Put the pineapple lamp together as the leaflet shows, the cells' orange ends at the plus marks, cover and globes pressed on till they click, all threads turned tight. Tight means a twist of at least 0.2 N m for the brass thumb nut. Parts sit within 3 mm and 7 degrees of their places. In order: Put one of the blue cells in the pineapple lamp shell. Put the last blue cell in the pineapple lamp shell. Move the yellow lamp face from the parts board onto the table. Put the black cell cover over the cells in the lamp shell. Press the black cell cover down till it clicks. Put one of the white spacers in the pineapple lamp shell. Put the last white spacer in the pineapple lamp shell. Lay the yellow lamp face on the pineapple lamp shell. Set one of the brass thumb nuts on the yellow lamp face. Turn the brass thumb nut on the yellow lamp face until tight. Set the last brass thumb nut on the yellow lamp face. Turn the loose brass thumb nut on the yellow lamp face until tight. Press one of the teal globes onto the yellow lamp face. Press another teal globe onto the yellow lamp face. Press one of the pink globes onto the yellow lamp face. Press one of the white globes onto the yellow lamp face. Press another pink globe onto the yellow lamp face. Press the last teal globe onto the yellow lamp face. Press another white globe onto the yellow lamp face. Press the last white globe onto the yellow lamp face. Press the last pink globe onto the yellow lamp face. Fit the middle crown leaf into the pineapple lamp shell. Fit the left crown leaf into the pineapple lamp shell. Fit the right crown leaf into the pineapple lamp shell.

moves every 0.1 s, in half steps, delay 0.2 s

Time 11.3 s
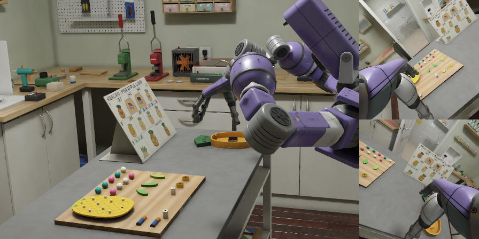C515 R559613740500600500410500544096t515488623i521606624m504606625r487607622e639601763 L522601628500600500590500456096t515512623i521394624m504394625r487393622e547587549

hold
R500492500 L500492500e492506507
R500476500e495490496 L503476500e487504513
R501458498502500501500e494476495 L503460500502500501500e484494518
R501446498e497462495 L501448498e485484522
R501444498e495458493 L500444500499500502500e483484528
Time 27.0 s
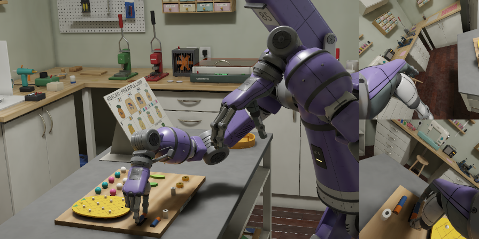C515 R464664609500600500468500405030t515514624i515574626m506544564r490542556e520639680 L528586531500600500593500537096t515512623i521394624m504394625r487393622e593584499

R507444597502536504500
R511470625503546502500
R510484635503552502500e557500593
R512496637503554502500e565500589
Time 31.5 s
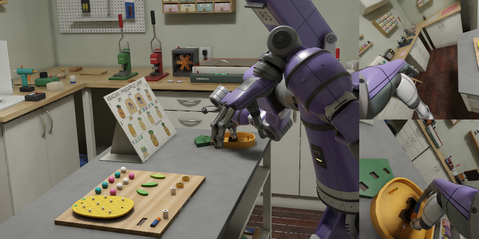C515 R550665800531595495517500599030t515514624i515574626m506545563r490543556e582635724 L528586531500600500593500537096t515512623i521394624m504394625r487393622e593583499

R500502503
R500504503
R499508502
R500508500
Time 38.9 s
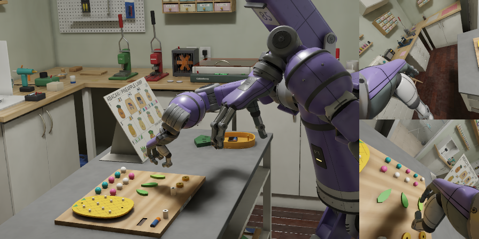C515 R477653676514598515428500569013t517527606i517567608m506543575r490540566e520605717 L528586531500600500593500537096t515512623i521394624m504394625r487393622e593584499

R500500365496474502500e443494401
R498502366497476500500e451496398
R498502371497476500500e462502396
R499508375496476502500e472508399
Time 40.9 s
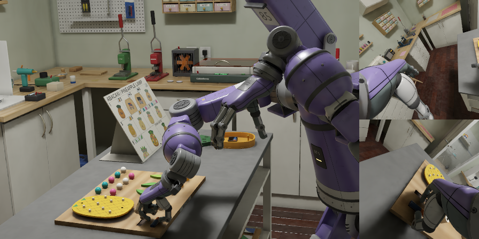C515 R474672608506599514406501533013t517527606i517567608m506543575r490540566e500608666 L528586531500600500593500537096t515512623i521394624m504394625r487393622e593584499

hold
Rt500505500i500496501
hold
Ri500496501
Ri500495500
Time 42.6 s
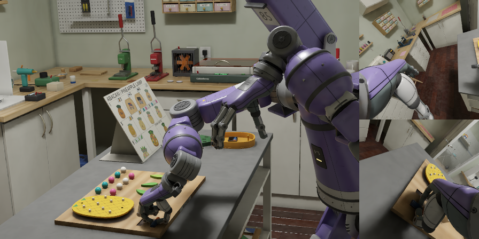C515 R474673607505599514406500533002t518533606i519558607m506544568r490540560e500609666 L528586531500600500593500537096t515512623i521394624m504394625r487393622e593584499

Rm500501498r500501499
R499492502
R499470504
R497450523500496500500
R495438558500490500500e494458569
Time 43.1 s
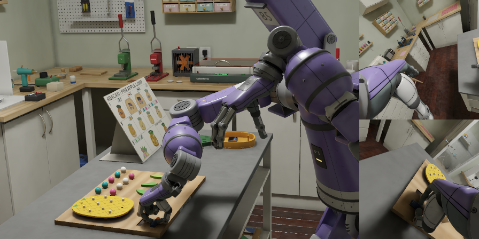C515 R474672608505599514405500533003t517533606i518558607m506544565r490542557e500609666 L528586531500600500593500537096t515512623i521394624m504394625r487393622e593584499

R493446593500484500500e503454606
R491464618500478500500e520462630
R491484631501476498500e539468645
R492494633501476498500e555470643
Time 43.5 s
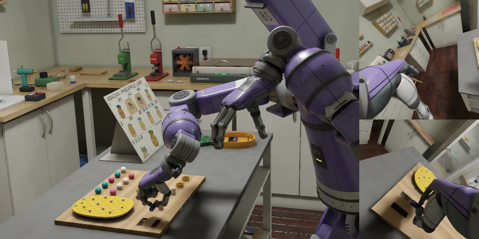C515 R473662618504599514404500527003t518533606i518558607m506545564r490542557e499602679 L528586531500600500593500537096t515512623i521394624m504394625r487393622e593584499

R492498636500476500500e573470639
R491500641500474500500e592470639
R490500642500474500500e605468626
R491500641500474500500e611468605
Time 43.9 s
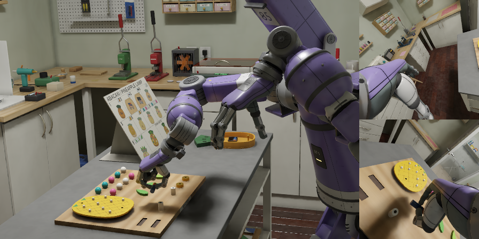C515 R472660645502599515400500510003t518533606i518558607m506545564r490542557e510595708 L528586531500600500593500537096t515512623i521394624m504394625r487393622e593584499

R491498641500476500500
R494500640500476500500
R498500641500478500500
R506500637500480500500
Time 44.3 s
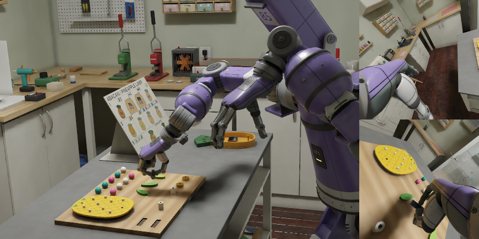C515 R470659674499599516400500491003t518533606i518558607m506545564r490542557e533589731 L528585531500600500593500537096t515512623i521394624m504394625r487393622e593584499

R517500640500484500500
R526500638500488500500
R536500632499492502500e582472516
R548500632e578470511
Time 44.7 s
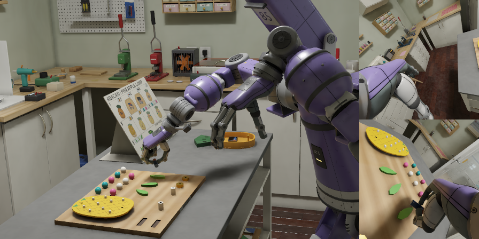C515 R471660703497599515403501477003t518533606i518558607m506545564r490542557e554583740 L528586531500600500593500537096t515512623i521394624m504394625r487393622e593584499

R561500627500502500500e570466504
R570500621501506498500e564464500
R578500615501510498500e567472496
R584500610500514500500e575486495
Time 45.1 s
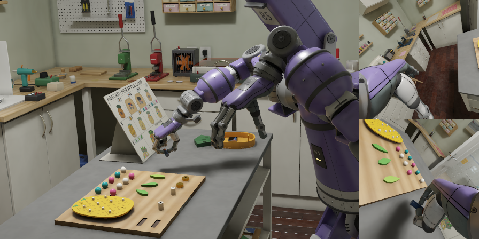C515 R481659729496599514403500474003t518533606i518558607m506545564r490542557e570576743 L528585531500600500593500537096t515512623i521394624m504394625r487393622e594583499

R592500606500516500500e585504493
R594500600500518500500e587518490
R597500600501520498500e587528487
R597502597501520498500e579534483
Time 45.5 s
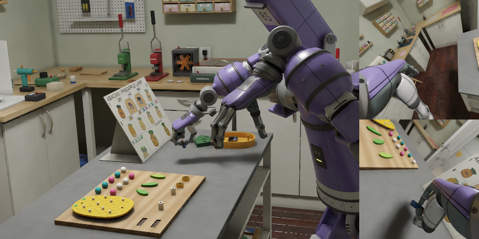C515 R498659752497599515401500483003t518533606i518558607m506545564r490542557e585573741 L528586531500600500593500537096t515512623i521394624m504394625r487393622e593584499

R599502601501520498500e570538482
R596502598500518500500e556538481
R596502598500520500500i501496498
R592504593500518500500
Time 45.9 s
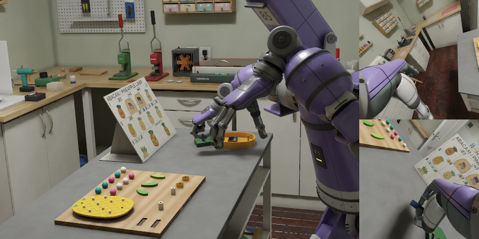C515 R518660772500599516400500497003t518533606i518558607m506545564r490542557e602580738 L528586531500600500593500537096t515512623i521394624m504394625r487393622e594584499

R586510588501518498500
R578522579501516498500
R559532561501512498500
R537538540501508498500
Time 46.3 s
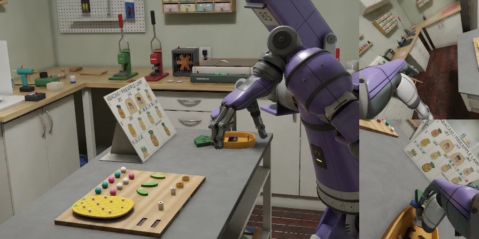C515 R535660790501599515400500509003t518533606i519558607m506545564r490542557e609589735 L528586531500600500593500537096t515512623i521394624m504394625r487393622e593584499

R518532519
R507518508
hold
hold
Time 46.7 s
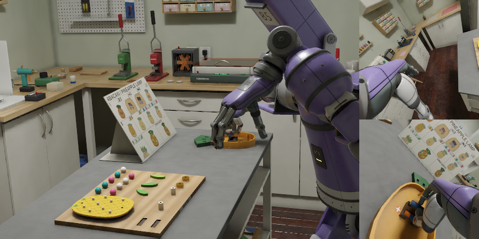C515 R547668801503599515401500516003t518533606i519558607m506545564r490542557e608596735 L528586531500600500593500537096t515512623i521394624m504394625r487393622e593584499

R500500500499502502500
R499502502493502502500
R498506503486502504500
R498508503488502503500
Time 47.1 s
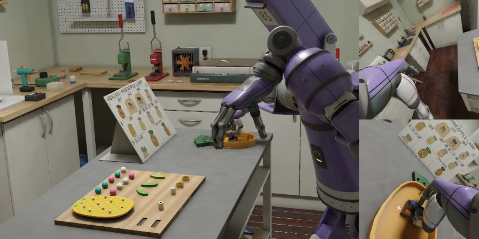C515 R547668801502599515401500517003t518533606i519558607m506545564r490542557e608597735 L528586531500600500593500537096t515512623i521394624m504394625r487393622e593584499

R499510502
R501508498
hold
hold
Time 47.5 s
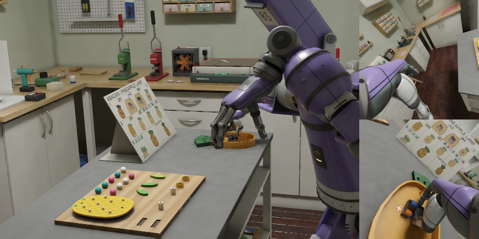C515 R547670801501600508402500518003t518533606i519558607m506545564r490542557e605599735 L528586531500600500593500537096t515512623i521394624m504394625r487393622e593584499

R498502499
R498506499
R500510500
hold
R500504500
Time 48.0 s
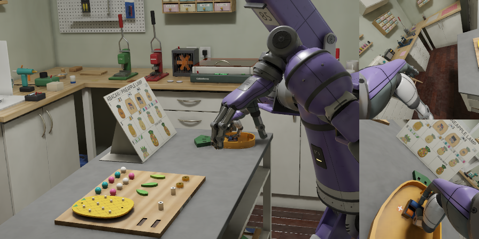C515 R546671801501600508402500518003t518533606i519558607m506545564r490542557e605600735 L528586531500600500593500537096t515512623i521394624m504394625r487393622e593584499

hold
hold
Rt500501500i501497499
Rt500501500i500499500
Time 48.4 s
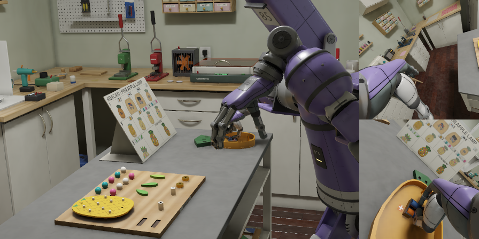C515 R546672801501600508402499518003t518533606i519558607m506545564r490542557e605601735 L528586531500600500593500537096t515512623i521394624m504394625r487393622e593584499

Rt500499500i500501500
Rt500498500i499502500
Rt500497500i500503500
Rt500496501i500503500
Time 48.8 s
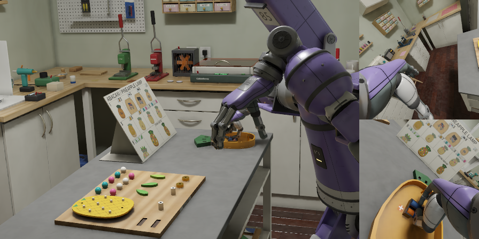C515 R546672801501600508402500518003t517533606i519558608m506545564r490542557e605601735 L528586531500600500593500537096t515512623i521394624m504394625r487393622e593584499

Rt500495501i500504500
Rt500495501
hold
Rt500497501
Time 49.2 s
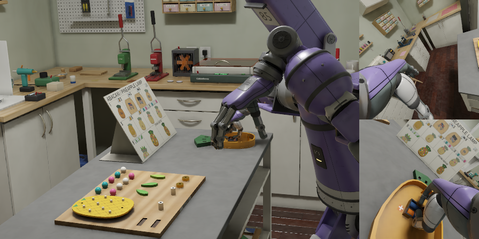C515 R546672801501600508402500518008t517530606i519562608m506545564r490542557e605601735 L528586531500600500593500537096t515512623i521394624m504394625r487393622e593584499

hold
Rt500498501
hold
hold
R500480500t500492502i499506500m500499504r500499503
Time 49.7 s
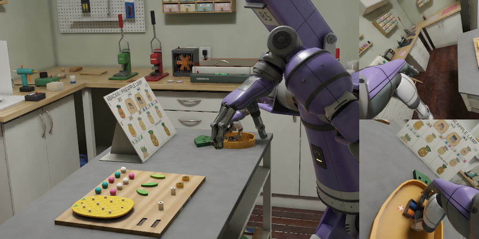C515 R546672801501600508402500518012t517527606i518564608m506545564r490542557e605600735 L528586531500600500593500537096t515512623i521394624m504394625r487393622e593584499

R500456500t499486502i498512500m500500506r500499505
R500426500t498488501i498513500m500499507r500499506
R500406500t499495499m500500505r500499505e518436499
R495396496t499500499m500500503
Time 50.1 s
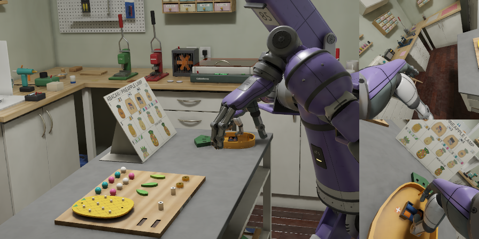C515 R546666801501600508402500518026t517517608i517573608m506544569r490541561e606598735 L528586531500600500593500537096t515512623i521394624m504394625r487393622e593584499

R485398490500498500500m500500502r500500502
R457420474498494499500t500501500
R426438455498492499500
R402464440498490499500
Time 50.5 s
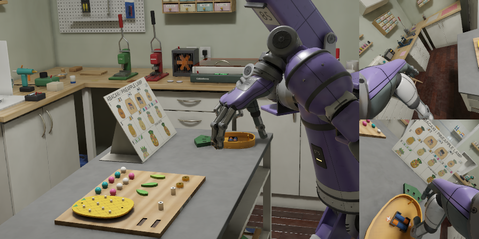C515 R545648800501600509402500518031t516515607i516578608m506544573r490540565e609585735 L528586531500600500593500537096t515512623i521394624m504394625r487393622e593584499

R390480433498488499500e456460514
R385494430497488498500
R383498428497488498500
R385500430498488499500
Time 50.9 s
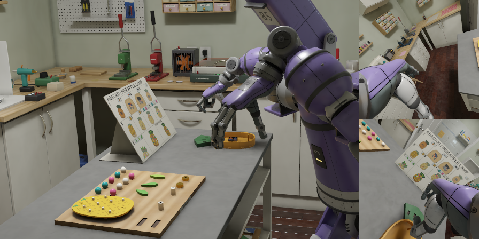C515 R527638789502600508401501511030t516516607i516578608m506543574r490540566e604576737 L528586531500600500593500537096t515512623i521394624m504394625r487393622e593584499

R383500428498486499500
R383500426498486499500
R385500427498488499500
R385500422498490499500
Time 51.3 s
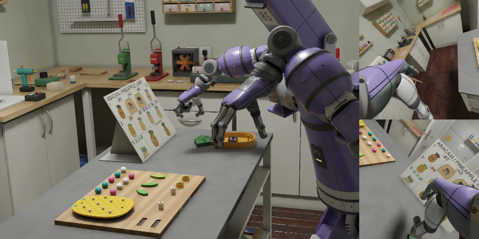C515 R503638775504600507400503502030t516516607i516578608m506543574r490540566e589571741 L528586531500600500593500537096t515512623i521394624m504394625r487393622e593584499

R389500418500494497500
R397500414
R399500405498502499500
R407500404498508499500
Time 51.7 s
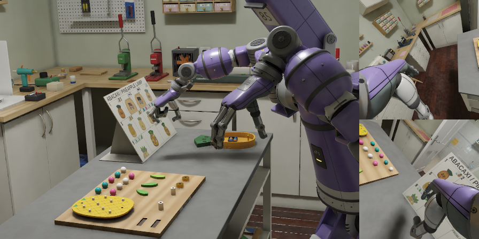C515 R477638757506600506400506495030t516516607i516578608m506543574r490540566e571571742 L528586531500600500593500537096t515512623i521394624m504394625r487393622e593584499

R412500398498512499500
R419500393500516497500
R425500385498520496500
R433500381497526498500
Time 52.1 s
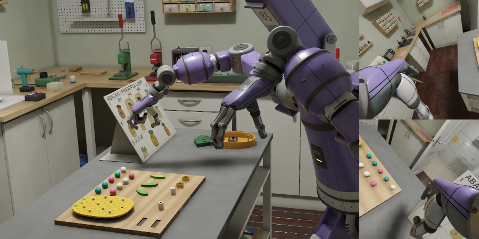C515 R458638737508600504400507501030t516516607i516578608m506543574r490540566e554574740 L528586531500600500593500537096t515512623i521394624m504394625r487393622e593584499

R439500378498530499500
R444498374498534499500
R449498374497536498500e410552434
R453500372497538498500
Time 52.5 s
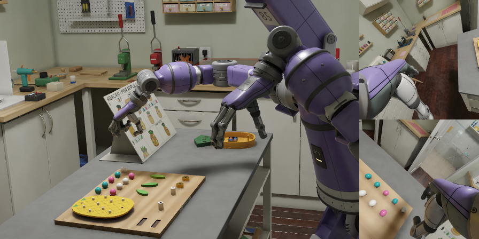C515 R446639715510599502402510517030t516516607i516578608m506543574r490540566e537586733 L528586531500600500593500537096t515512623i521394624m504394625r487393622e593584499

R456500371498538499500
R458504370498538496500
R456500371497538498500
R458504373497538498500
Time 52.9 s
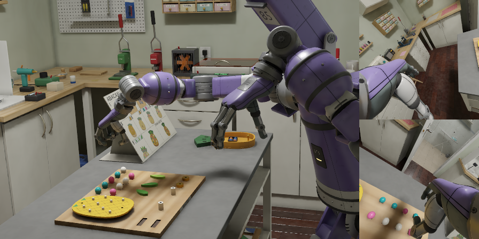C515 R435638686512599496411513544030t516516607i516578608m506543574r490540566e518596718 L528586531500600500593500537096t515512623i521394624m504394625r487393622e594583499

R460508379498536499500e441500375
R463518389498532499500
R466528402497528500500
R475546425497522500500
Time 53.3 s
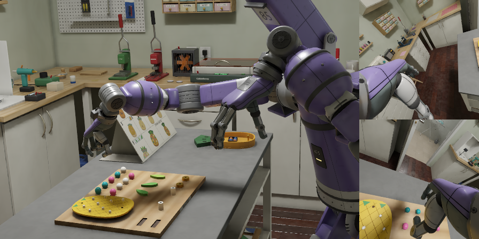C515 R427639663512599491425516564030t516516607i516578608m506543574r490540566e503600693 L528586531500600500593500537096t515512623i521394624m504394625r487393622e593583499

R484560452499516502500
R491570475
R496568492
R500562500
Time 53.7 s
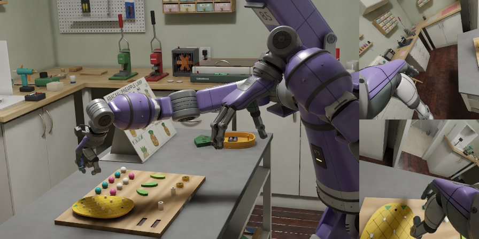C515 R421649646511599487437517576030t516516607i516578608m506543574r490540566e498601672 L528586531500600500593500537096t515512623i521394624m504394625r487393622e593583499

R500550500
R500530500
hold
hold
